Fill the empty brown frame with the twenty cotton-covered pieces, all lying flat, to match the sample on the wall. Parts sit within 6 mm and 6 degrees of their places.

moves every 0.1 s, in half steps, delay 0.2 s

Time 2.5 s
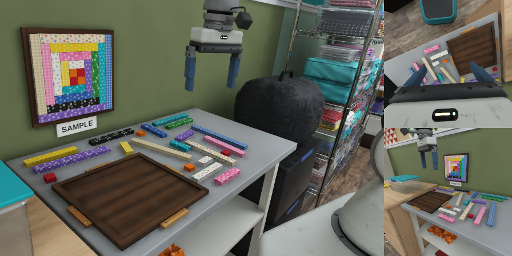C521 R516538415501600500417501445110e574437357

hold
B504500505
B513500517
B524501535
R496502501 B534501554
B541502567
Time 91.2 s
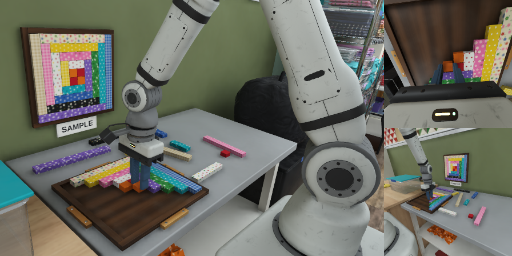C521 R477602406500600500423500564024e525466383

R500500502502500499500
hold
hold
hold
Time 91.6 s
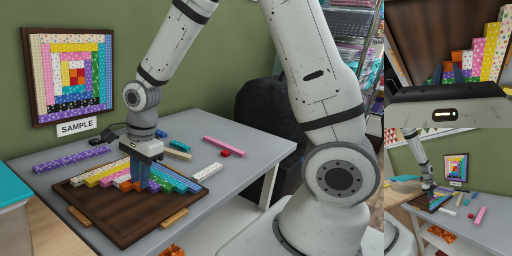C521 R477602406501600500423501564024e525466383

R500500502500500500510
R500500502500500500509
hold
R500500500
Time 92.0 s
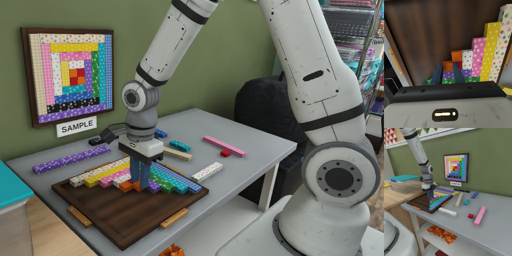C521 R477602406501600500423501564031e525466383

hold
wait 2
R502486500500500500507
R507472506
R522466522
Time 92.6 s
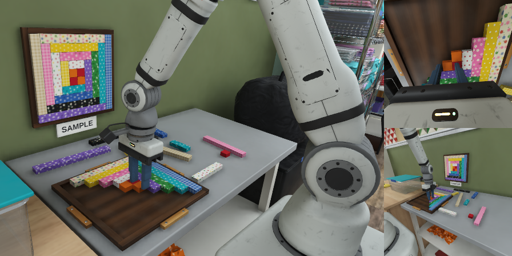C521 R477602406501600500423501564033e525466383

R540470538
R560478560
R573484571
R584492580
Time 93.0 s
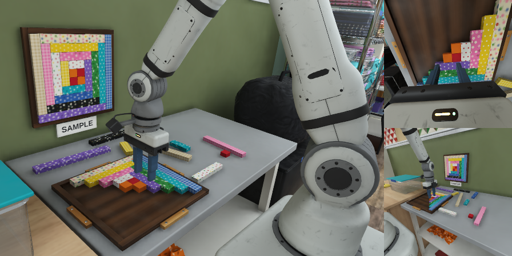C521 R483595412501600500423501564040e533463384

R587498585
R588500587
R588500587
R589500585
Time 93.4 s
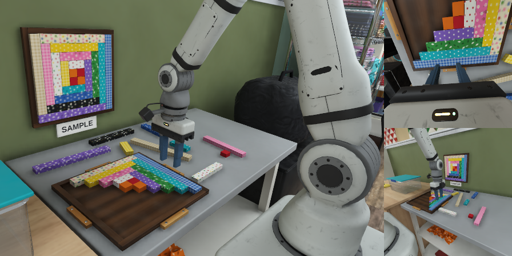C521 R499594428501600500423501564040e541461390

R591500586
R590504587
R588508587
R583514582
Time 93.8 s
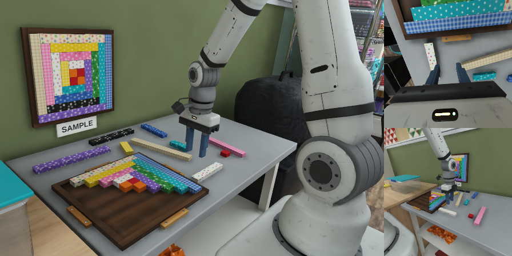C521 R517594445501600499423501564040e549462398

R576520576
R563526562
R548528549
R531522532
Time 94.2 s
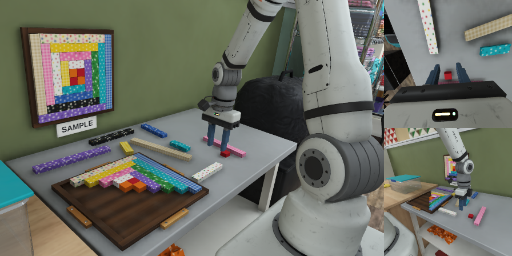C521 R533597461501600499423501564040e553466408

R518514519
R508508508
hold
R500500500
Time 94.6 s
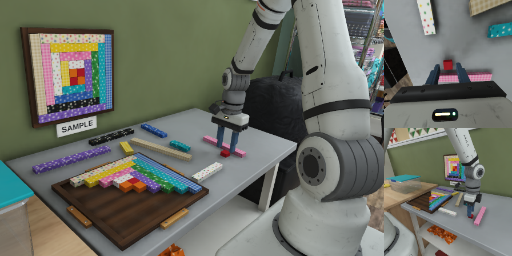C521 R539601466501600499423501564040e555468413

hold
hold
R498510500500502500500
R498518500500502502480
R498516500
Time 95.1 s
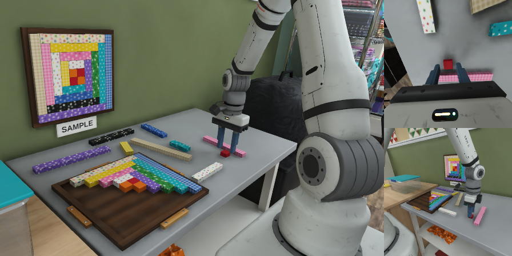C521 R539601466501600500423501564040e554468413

hold
R500500498
hold
hold
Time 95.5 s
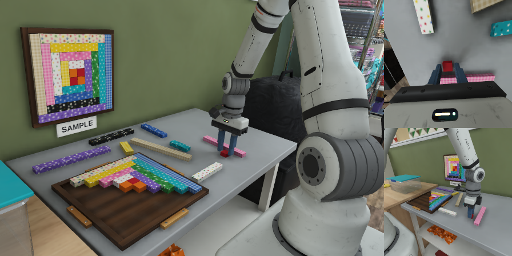C521 R539604466500600500423500564025e554469415

hold
R500500500500500500495
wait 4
R499486498
R494472492
R477462476
R459464457
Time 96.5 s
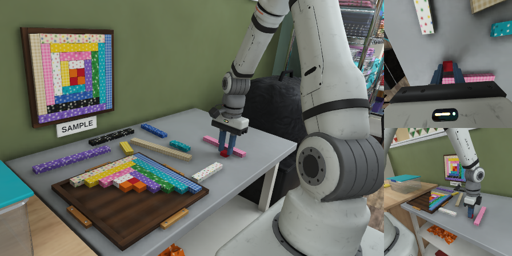C521 R539602466500600500423500564024e554468413

R437470436
R423474420
R413482409
R407486406
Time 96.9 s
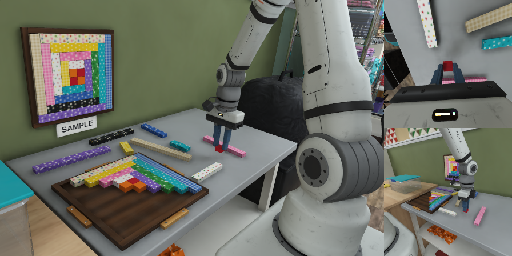C521 R527595454501600500423500564024e551463402

R406490403
R406490403
R408490404
R408490404
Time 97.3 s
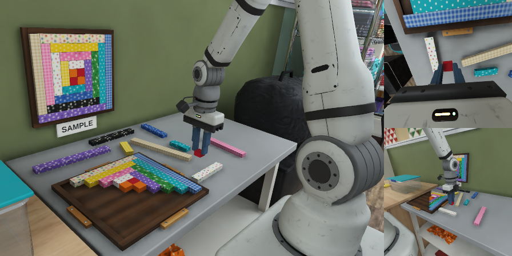C521 R511593438501600500423500564024e545460391

R406492403
R405498405
R410506411
R419514417
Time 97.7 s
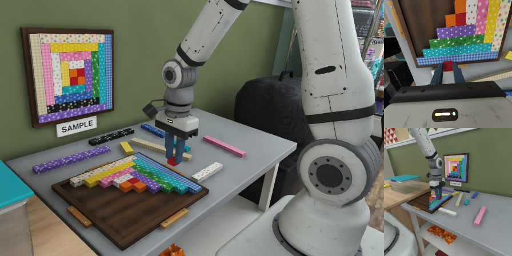C521 R493591418501600501423500564024e539460383

R432520430
R447524446500498500500
R465520467
R480514481
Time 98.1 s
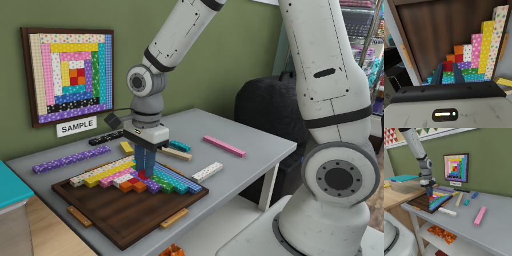C521 R478594403501600500423500564024e529463379

R492506492
hold
hold
hold
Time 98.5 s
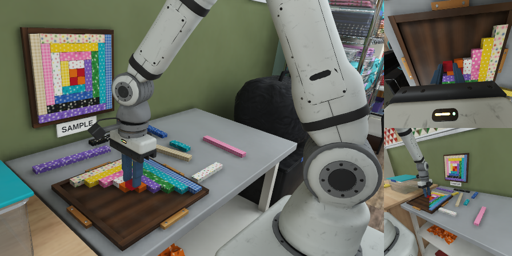C521 R474596399501600501423500564024e527464378

R500514500
R500524502
R499528504
R498520508
R500512510
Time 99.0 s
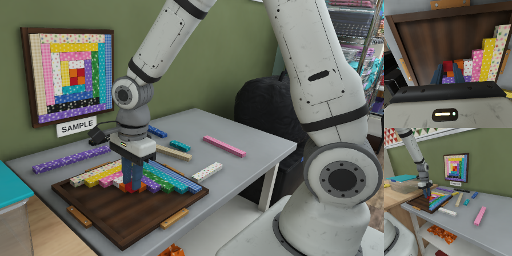C521 R474600400501600501423500564024e524466380

R499504514
hold
hold
hold
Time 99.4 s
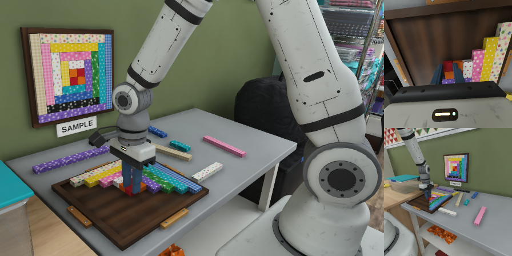C521 R474602402501600500423501564024e523467381

R500500502500500500510
R500500502500500500509
hold
hold
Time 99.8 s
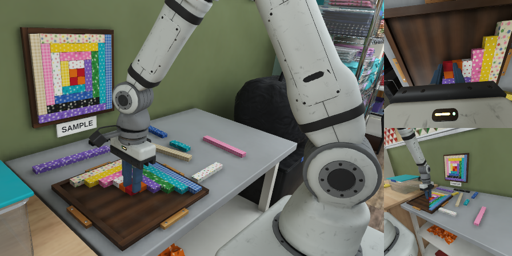C521 R474602402501600500423501564029e523467381

hold
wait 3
R500486502500498500507
R498474508500494500500
R493466529500480500500
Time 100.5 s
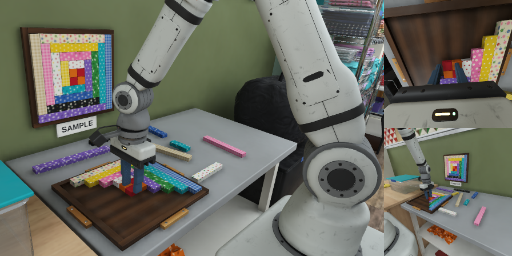C521 R473601402501600500423501563033e523467381

R485470554500464500500
R478478581500450500500
R474486599500444500500
R471492610500442500500
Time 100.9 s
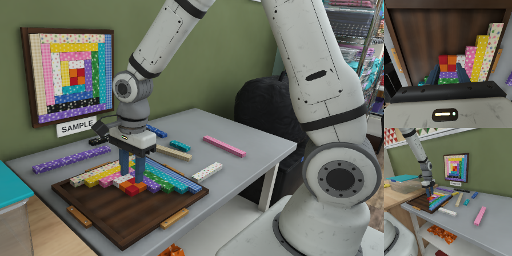C521 R471595409501600500413500549040e525466384

R468496618500440500500
R468502618500440500500
R468508618500440500500
R471514612502440500500
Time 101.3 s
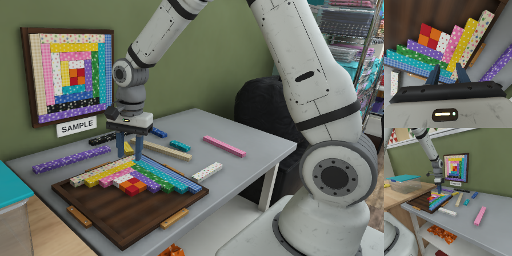C521 R465594432501600500401501510040e521473396

R473520603502442500500
R478524583502448500500
R483526564502456500500
R488522540502468500500
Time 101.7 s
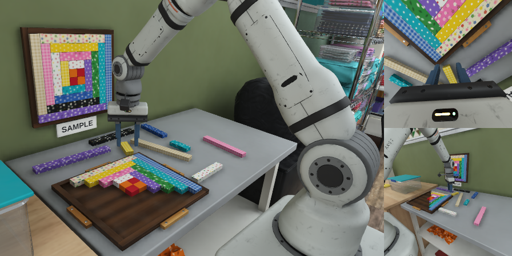C521 R459598455501600500406501466040e515483408

R492516523500480500500
R498508510
hold
hold
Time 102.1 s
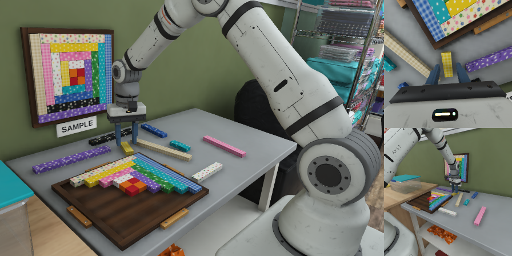C521 R457601461501600500413501451040e513487412

hold
hold
R500508498
R500518498502500500480
R500516498
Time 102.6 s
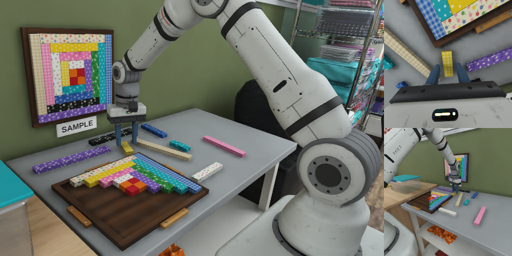C521 R458601461501600500413501452040e513487412

hold
R500500500
hold
hold
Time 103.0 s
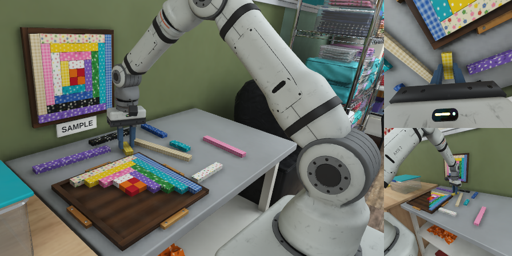C521 R458604461501600501413501451024e512488412

R500500500500500500495
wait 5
R500484498
R502470490500498500500
R506460468500492500500
R507462444500488500500
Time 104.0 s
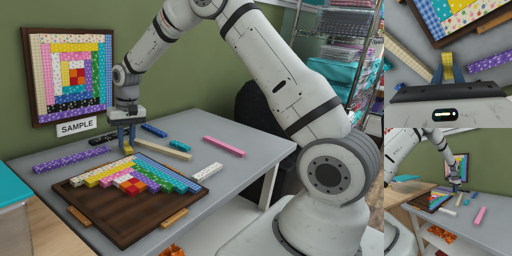C521 R458601460501600501413501451024e513487411

R510466414500484500500
R513472394498484500500
R514478382498482500500
R515484378498482500500
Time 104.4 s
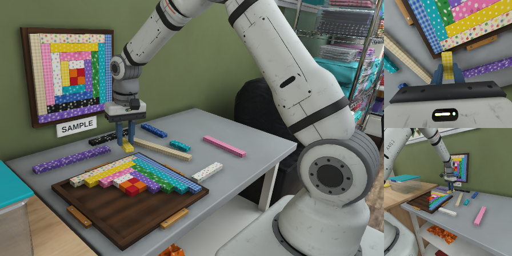C521 R460595445501600501418501443024e517477401

R516488374498482500500
R516494374498482500500
R514502382500482500500
R514510392500482500500
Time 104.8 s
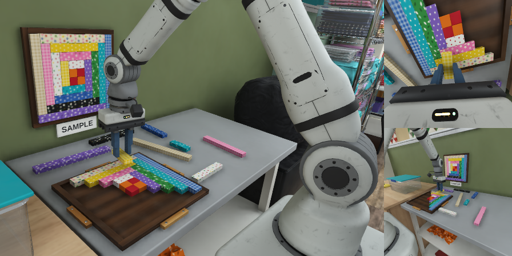C521 R463592420501600501426501433024e522469388

R511516412498484500500
R510520432498486500500
R506518458498490500500
R502514474500494500500
